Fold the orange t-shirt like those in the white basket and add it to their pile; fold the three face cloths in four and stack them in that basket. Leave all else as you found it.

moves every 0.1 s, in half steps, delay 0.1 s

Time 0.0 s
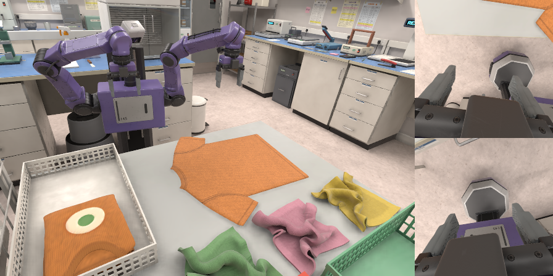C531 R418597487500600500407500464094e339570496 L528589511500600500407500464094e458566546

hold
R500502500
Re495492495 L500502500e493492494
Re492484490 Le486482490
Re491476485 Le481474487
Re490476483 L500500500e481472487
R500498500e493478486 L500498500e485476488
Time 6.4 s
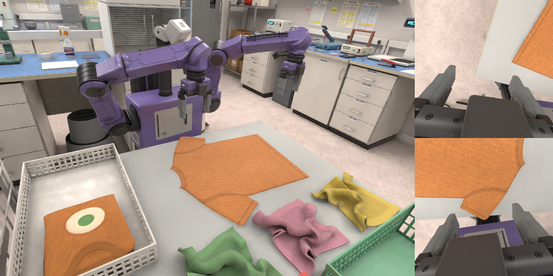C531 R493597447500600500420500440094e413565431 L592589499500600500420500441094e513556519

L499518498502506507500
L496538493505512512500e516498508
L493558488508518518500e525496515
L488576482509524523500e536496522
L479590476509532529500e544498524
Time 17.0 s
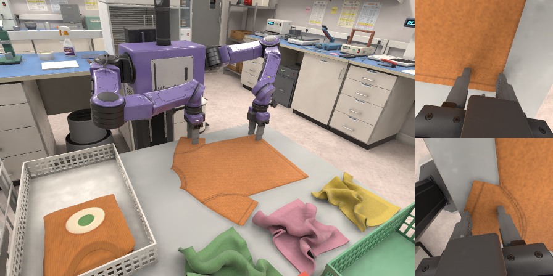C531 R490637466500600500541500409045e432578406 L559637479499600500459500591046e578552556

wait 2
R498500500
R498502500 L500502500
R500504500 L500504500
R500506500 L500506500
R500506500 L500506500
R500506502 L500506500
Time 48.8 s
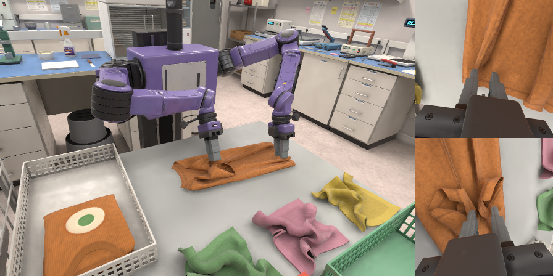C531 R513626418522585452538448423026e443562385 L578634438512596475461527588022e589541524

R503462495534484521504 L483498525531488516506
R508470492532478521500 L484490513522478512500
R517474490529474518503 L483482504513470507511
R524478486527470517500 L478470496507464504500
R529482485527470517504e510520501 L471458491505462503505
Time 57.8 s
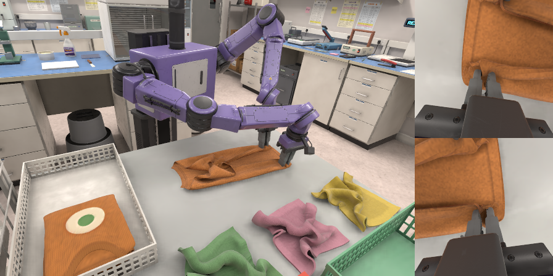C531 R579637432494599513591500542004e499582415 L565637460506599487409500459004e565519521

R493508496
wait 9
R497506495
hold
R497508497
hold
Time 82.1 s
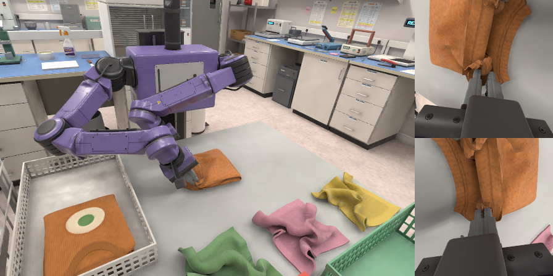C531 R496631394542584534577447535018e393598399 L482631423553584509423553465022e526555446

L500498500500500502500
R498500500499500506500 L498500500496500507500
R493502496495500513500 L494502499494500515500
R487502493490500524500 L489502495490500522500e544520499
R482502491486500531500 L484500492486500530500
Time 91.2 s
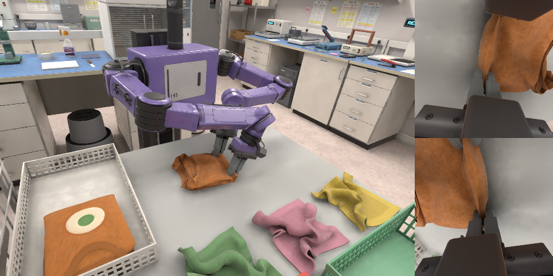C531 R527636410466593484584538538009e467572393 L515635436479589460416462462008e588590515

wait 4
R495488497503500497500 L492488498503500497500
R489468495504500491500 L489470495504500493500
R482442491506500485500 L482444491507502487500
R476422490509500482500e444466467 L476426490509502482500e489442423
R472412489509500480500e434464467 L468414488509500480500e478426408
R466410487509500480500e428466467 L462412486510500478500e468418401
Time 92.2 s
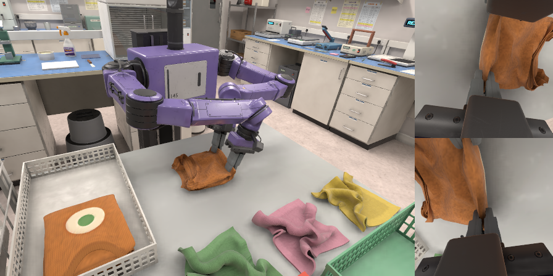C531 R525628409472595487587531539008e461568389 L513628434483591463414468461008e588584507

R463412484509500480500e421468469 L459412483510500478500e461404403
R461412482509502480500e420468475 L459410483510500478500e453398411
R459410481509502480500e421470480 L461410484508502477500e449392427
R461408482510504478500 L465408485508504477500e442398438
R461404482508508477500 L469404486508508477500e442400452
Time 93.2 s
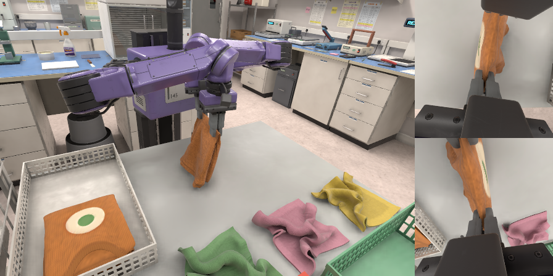C531 R509588401505600500595495532008e426554382 L499588428513596474405505468008e565542480

R474440487501528480500 L501438490501528480500e477464500
R476448488499534481500 L504446491499534481500e487480501
R476452488498538483500 L507450489496538483500e496492501
R476454488496540484500 L509454490496538483500
R478456490496540484500 L511458488496538483500
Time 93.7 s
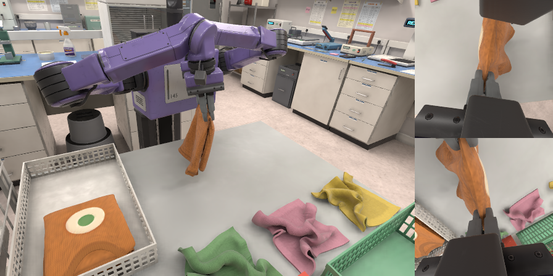C531 R503576398519598497598482511008e415551383 L499575426520593470402518490007e562537480

R480460491496540484500 L513462489496538483500
R482466491496538484500 L515466489496540484500
R481470493496538483500 L519470490496540484500e516522500
R483476496496538483500 L525476492496540483500e521530499
R484480498498538483500 L529480493496538483500
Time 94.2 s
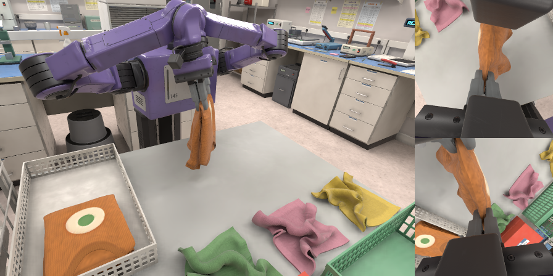C531 R499568396528595488594470484008e407548385 L502568423521590462406529516007e564539480

R488486499497532487500 L526488494496532484500
R492492500498526491500 L522492495497524489500
L515496498498514493500
R498500500499508498500
hold
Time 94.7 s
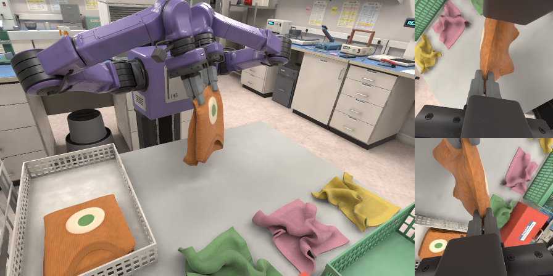C531 R497566396532593481587463467008e404547387 L507566422521587456413538533007e568544481

hold
R500500500
hold
hold
hold
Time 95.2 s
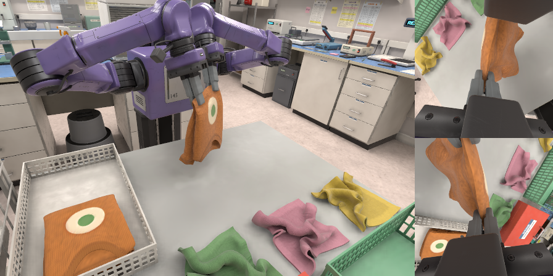C531 R497566396533592480587462467008e404547387 L507566422521587456414538533007e568544481

hold
hold
hold
hold
hold
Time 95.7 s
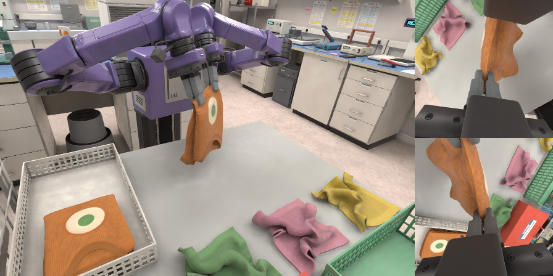C531 R497566396533592480587462467008e404547387 L507566422521587456413538533007e568544481

hold
hold
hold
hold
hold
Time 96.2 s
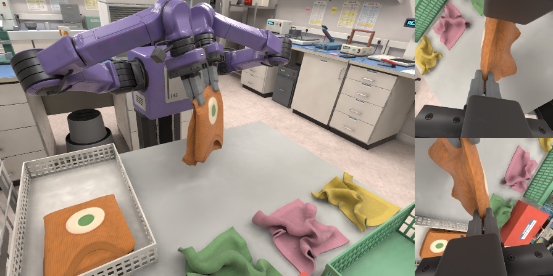C531 R497566396533592480587462467008e404547387 L507566422521587456413538533007e568544481

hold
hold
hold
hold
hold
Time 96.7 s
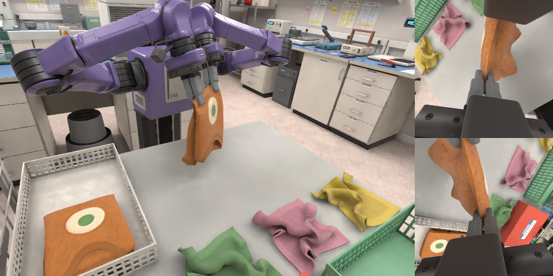C531 R497566396533592480587462467008e404547387 L507566422521587456413538533007e568544481

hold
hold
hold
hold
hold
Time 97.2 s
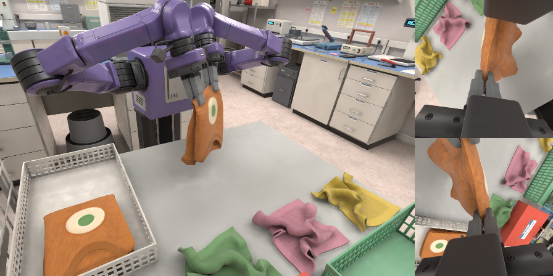C531 R497566396533592480587462467008e404547387 L507566422521587456413538533007e568544481

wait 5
R505498487499502498500 L505498487499502498500
R513496472497504495500 L513498472497504495500
R523494452494504490500e508514494 L525496453494506492500e498532485
R530494440492506490500e511518490 L532496438492506490500e495542480
R534494430491506487500 L539494429490506489500e495540480
R535492428491506487500 L540494426490506489500e495528486
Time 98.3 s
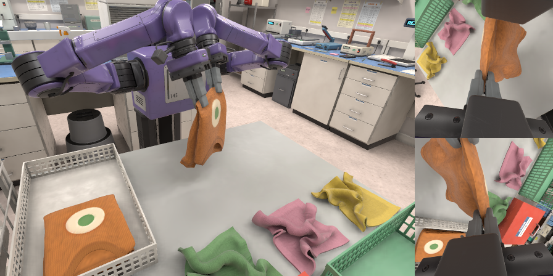C531 R500565390536591477584458466008e405548386 L510565416523585453416542534007e567548479

R535492428489508487500 L540492426489508487500
R534492430489508487500 L537492429489508487500
R528494441490506489500 L532494440490506489500
R520494454494504492500 L525496453492504492500
R511496472495502495500 L513496472
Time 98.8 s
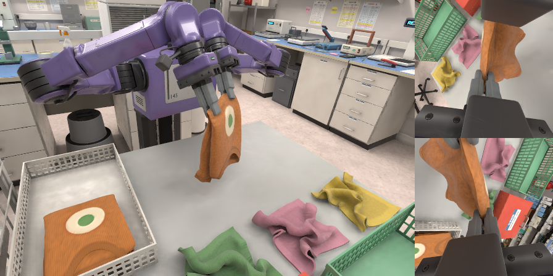C531 R508564374542585469579449465008e409551384 L519564400528580446421551535007e565555475

Le496514493
R502498499
hold
L502500500
hold
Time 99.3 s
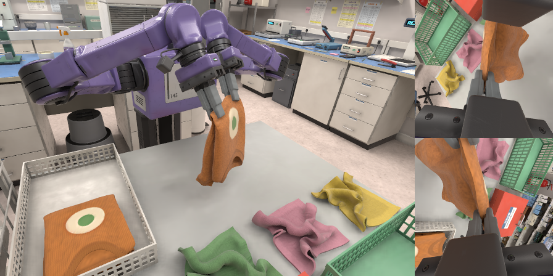C531 R509563372543584468578447466008e409551384 L520563398529578445422553534007e565556474

hold
hold
hold
hold
hold
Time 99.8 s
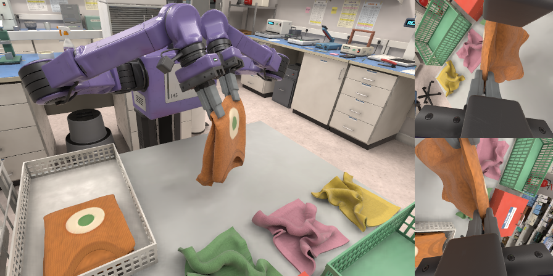C531 R509563372543584468578447466008e409551384 L520563398529578445422553534007e565556474

hold
hold
hold
hold
hold
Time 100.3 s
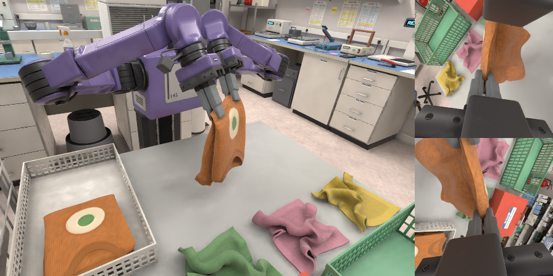C531 R509563372543584468578447466008e409551384 L520563397529578445422553534007e565556474

hold
hold
hold
hold
hold
R508500484499500496500 L506500483499502498500
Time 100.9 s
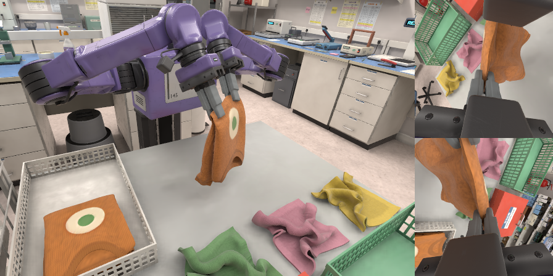C531 R509563372543584468578447466008e409551384 L520563397529578445422553534007e565556474

R516500463498502493500 L515500465497502495500
R529500437496502491500e517518492 L526500439496502491500e476524479
R537502421495502488500e525522490 L537500419495500488500e469528476
R542502410493502488500e530524489 L542500408493500488500e464528472
R543502404491502487500e529522491 L545500404491500485500e465520475
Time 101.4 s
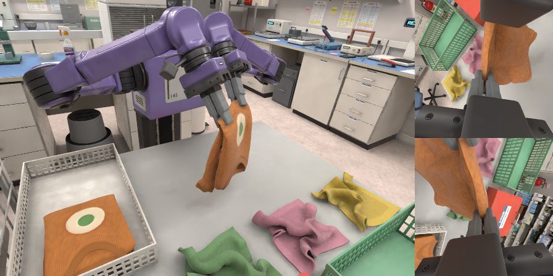C531 R514563362547581466575443466008e411554383 L525563387532576443425557534007e562559471

R543498404491502485500e531518491 L543500406491502485500e463512476
R540498407491502485500e531518493 L542498408491502485500e466504481
R535498420493502488500 L537498421491502487500e469500484
R526500439492500490500 L530498440
R515498465 L517498465
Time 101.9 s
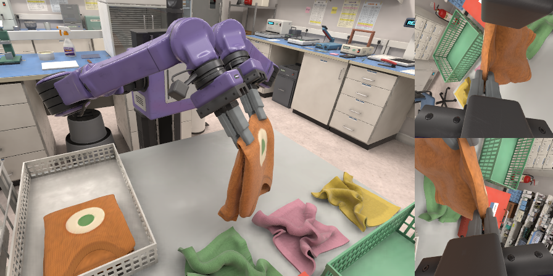C531 R522564343553575462569435468008e418557381 L534564369538570439431565531007e554561466

R508498485 L508496485
R503498497 L501496496497500497500
hold
hold
hold
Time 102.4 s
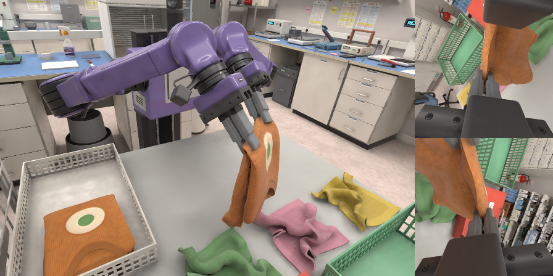C531 R524563340555574460568433470008e420558381 L535563366539568438432567530007e552561465

hold
hold
hold
hold
hold
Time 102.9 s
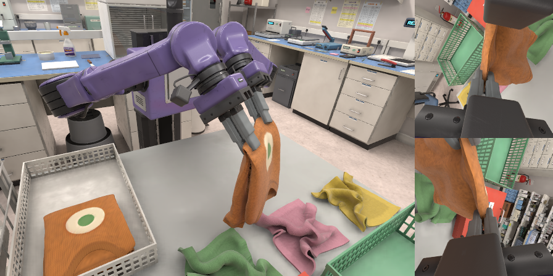C531 R524564340555574460568433470008e420558381 L535563366539568438432567530007e552561466

hold
hold
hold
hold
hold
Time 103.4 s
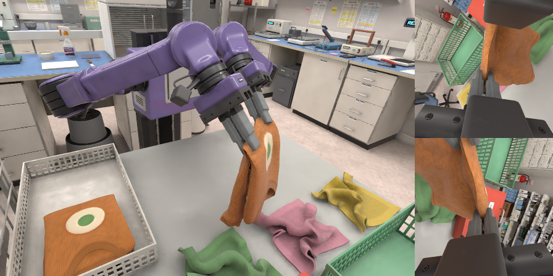C531 R524564340555574460568433470008e420558381 L535563366539568438432567530007e552561466

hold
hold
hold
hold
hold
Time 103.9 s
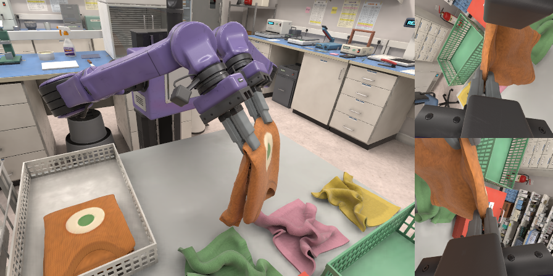C531 R524564340555574460568433470008e420558381 L535563366539568438432567530007e552561466

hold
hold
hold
B500500499
B500500492
B500500480
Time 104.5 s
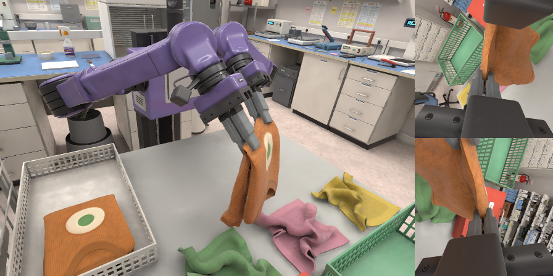C531 R524564340555574460568433470008e419558381 L535563365539568438432567530007e552561465

R496498499 B500500465
R494498499500502498500 B500500453
R492500498 L494500499 B500500442
B500500434
L496498499500502500500 B500500427
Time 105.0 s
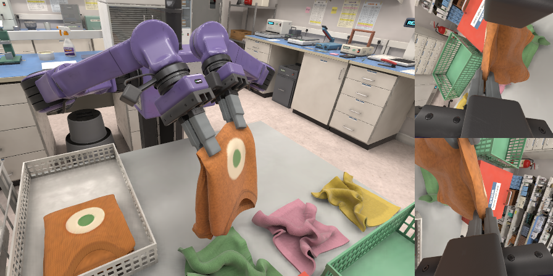C531 R501563333549573453563433461008e403558388 L516564357531568433437567539007e546561454

R498498501 B500500424
R498498501 L498498501 B500500422
B500500423
B500500427
B500500433
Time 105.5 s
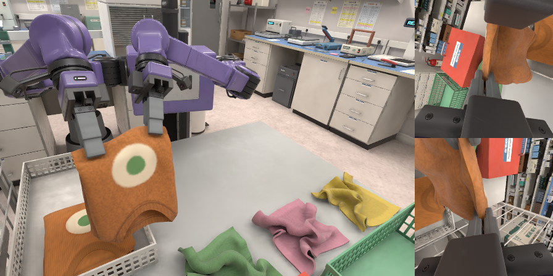C531 R447564329533573441548433444008e368558414 L468563347509568427452567557007e525561429

B500500442
B500500452
R504500499 L504498501 B500500464
B500500477
R506500500 L506500500 B500500490
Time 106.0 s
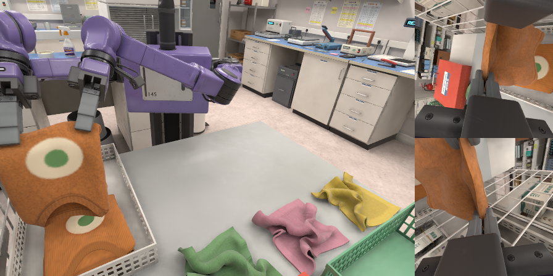C531 R416563335522573436537433436008e355558428 L441563349496568427462567564007e513561421

R506500500 L506500500500500500500
hold
hold
R500498500
hold
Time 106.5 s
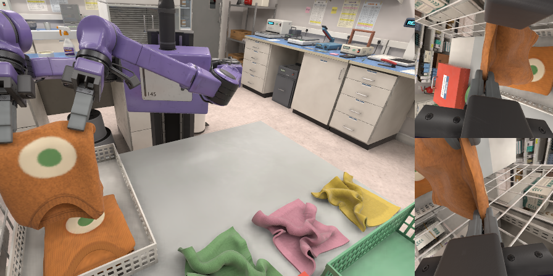C531 R414564335521573435536433436008e354558430 L439563349495568427463567565007e512561420

hold
hold
hold
hold
hold
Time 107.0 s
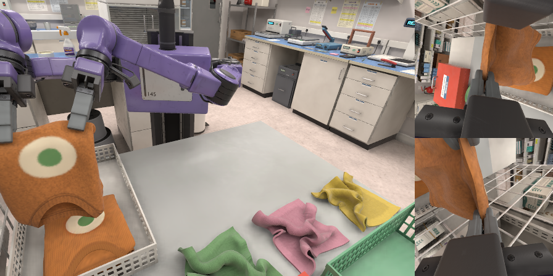C531 R414563335521573435536433436008e354558430 L439563349495568427463567564007e512561420

hold
hold
hold
hold
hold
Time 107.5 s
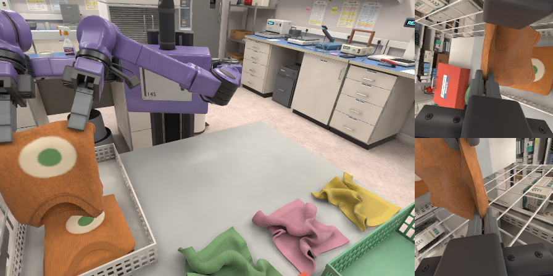C531 R414563335521573435536433436008e354558430 L439563349495568427463567564007e512561420

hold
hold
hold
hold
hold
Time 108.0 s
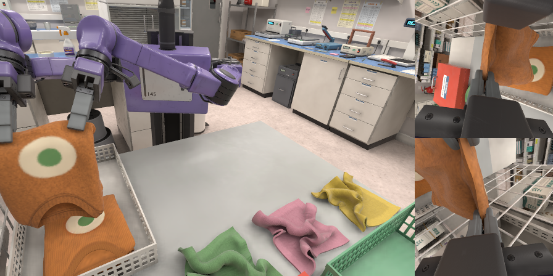C531 R414563335521573435536433436008e354558430 L439563349495568427463567564007e512561420

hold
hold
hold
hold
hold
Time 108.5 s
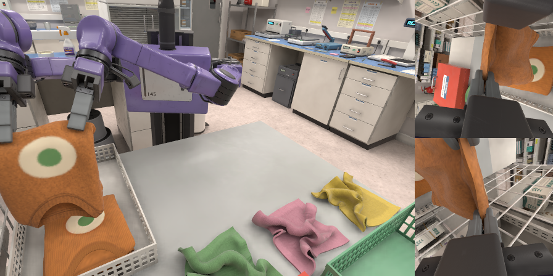C531 R414563335521573435536433436008e354558430 L439563349495568427463567564007e512561420

R516500496498500500500 L516500496498500500500
R530500487 L532500490
R550500476496498499500 L549500478497498497500
R560500466495498497500 L560502466495498497500e539510493
R562502452493498496500 L562502452493498494500e536514497
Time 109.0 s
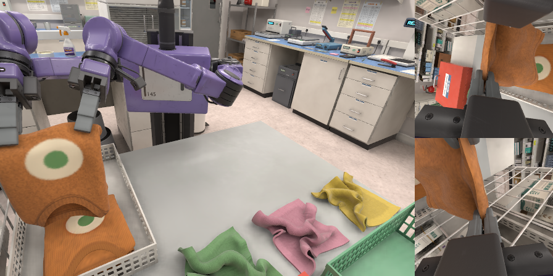C531 R421563332522572434537431437008e359557427 L445563346496566425463569563007e517561419

R557504440491500496500 L559504441491500494500
R556506426489500495500 L556504428491500494500
R556506417489500493500 L556506419491500494500
R556508411489500493500e581506459 L557508414489500495500e513502499
R554508411489500493500e588508463 L554510411489500495500e509502498
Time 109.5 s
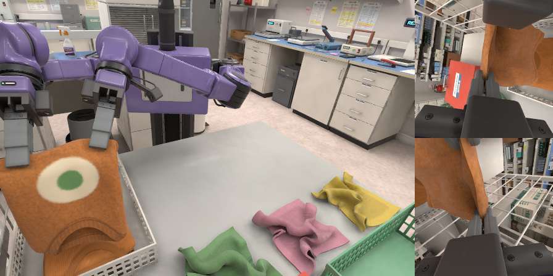C531 R433565317525567430534427442008e373557419 L457565332499562422466574559007e522562419

R549512413489502495500e589508467 L550512412489500495500e498502500
R544514418489502495500 L546514417489500493500e494500500
R537516429489502495500 L538516431489500493500e494502500
R529518443487500493500 L531520444489500493500e496506501
R520526464 L519526466491500496500
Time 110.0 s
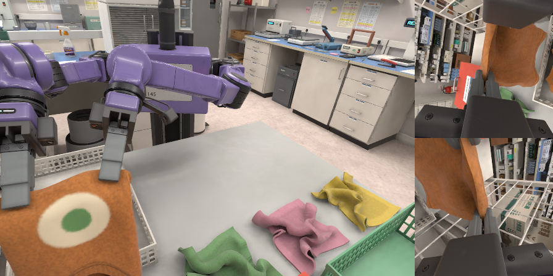C531 R442568301527562426532422446008e390559413 L467568315502556417469579553007e521563419

R508536484491500496500 L506536483
R495548505 L494550507
R486556523 L485556525
R475550541502500500500 L477550542502500500500
R467540556506500501500 L470538554504500501500
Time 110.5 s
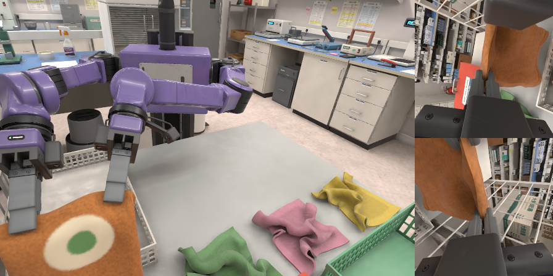C531 R442578302528558424530419449008e384564414 L466578316502555416470580551007e524567418

R462526567507500504500e419518527 L462526567505500503500e510532501
R458522574507500504500e417518532 L458522574507500504500
R458520576507500504500 L456520575507500504500
R456522573507500504500 L458522574507500504500
R459528572508500502500 L459528572
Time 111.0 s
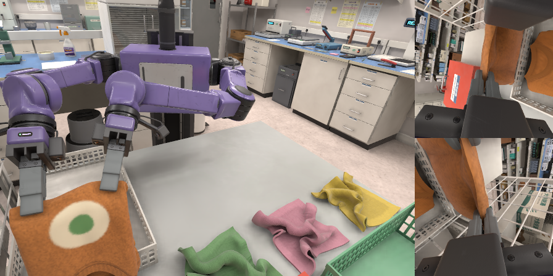C531 R434582315527562426532422446008e370567419 L458582329501558418468577554007e525572418

R460532568508500502500 L462532569505500503500
R462536567508500502500e440514540 L463536565505502503500e496524501
R463540565507500504500e448516542 L465540563507500504500e493528502
R466544561507500504500 L466546561508500502500e491530504
R467548558 L466548559506500501500e493526504
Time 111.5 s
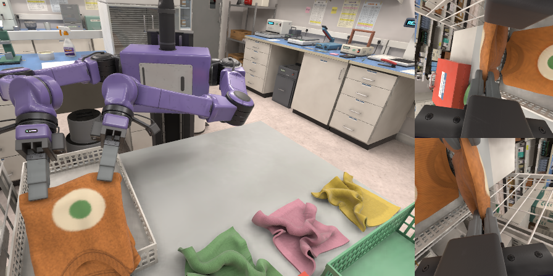C531 R425590330525566429534426442008e355569429 L450590344499561421466574558007e525578419

R467552556505500503500 L469552556506500501500e488532505
R468556554507500504500 L470554552505500503500
R471558550507500504500 L473558549507500504500
R474560547507500504500 L474560547
R480554538 L480554538506502501500
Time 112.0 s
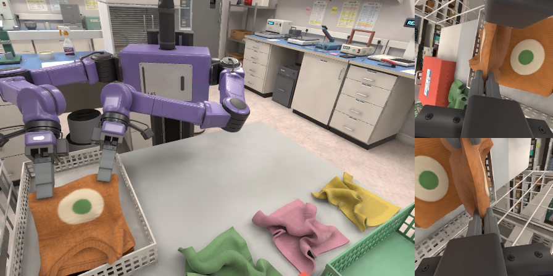C531 R419601340524569432536429440008e348571435 L444601354498564423464571560007e523583420

R485542527 L484542529e497522505
R492524516502500500500 L492526516504500501500
R496514507 L496512509
hold
hold
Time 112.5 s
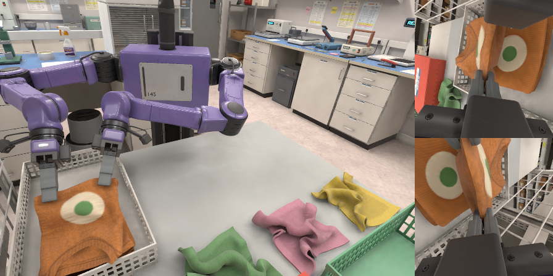C531 R417608344523571433537430439008e344573440 L441608359497566425464570562007e522587421

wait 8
L500500500
hold
hold
hold
hold
hold
R500500502 L500500502
R496506507502502500500 L496508507
R492516515 L492516515
R488528522 L488528524501500502500
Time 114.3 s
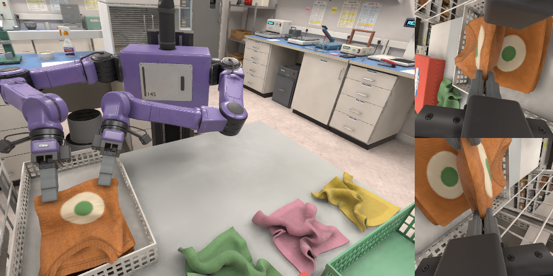C531 R416608345523571434536430438008e344573440 L441608359497566425464569562007e522587421

R484538529502500500500 L486538530
R484544531504500501500e483514525 L484546531e496528509
R484548531 L484548531501502502500
R486552530505500503500 L486552531505502503500
R487552528505500503500 L487550528
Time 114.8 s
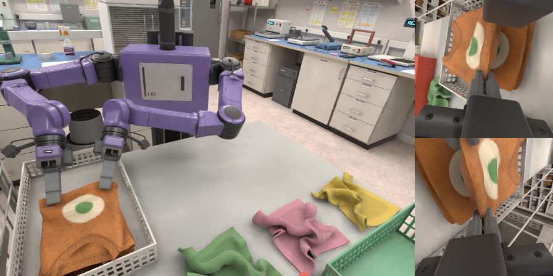C531 R413618351522573435537432437008e340575445 L437618366496567426463568563007e521592422

R490544522505500503500 L490544522506500501500
R492534516 L492534516506500501500
R496520509504500501500 L496520509
hold
hold
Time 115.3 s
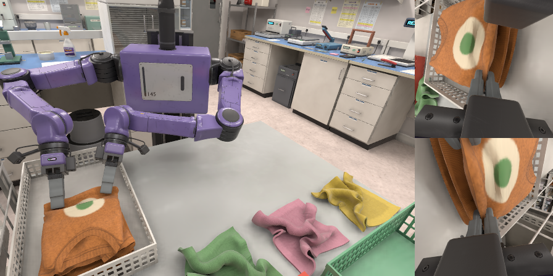C531 R411624355521575437538434435008e339576447 L436624369495569427462566565008e521593423

L500504502
hold
hold
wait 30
R500498500500500500516 L500500500502500500516e501506502
R500494500 L500496500e500506502
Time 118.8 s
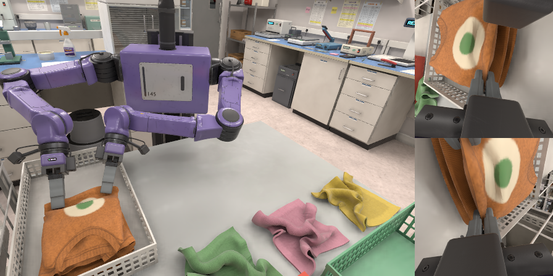C531 R411624355521575437538435435008e339576447 L436624369495569427462566565011e521594423

R500492500 L500498502502500500500
R498494501 L498494501
R491496512 L490496514
R483496527 L482496529
R479484540501500502500 L479484540504498501500
